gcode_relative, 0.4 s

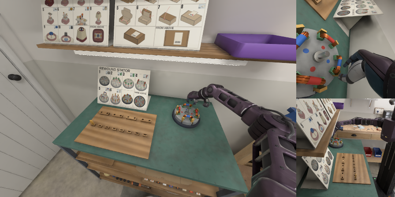R 615 -381 951, 22 -24 -95, 71 71 -1, 13, tips 12 22 105, 13 57 105, 5 37 61, -8 34 55, -18 34 47. Base. Head -7 39. Camera 136 -15 1419, 77 -10 -64, -13 -99 0

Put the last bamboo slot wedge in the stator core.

G91 G1 X2.2 Y81.8 Z14.1 A-1.2 B-0.9 C1.7 S12.5
M100 (index) -0.9 0.4 0.0
M100 (middle) 0.3 -0.1 1.0
M100 (little) 0.8 -1.1 2.6
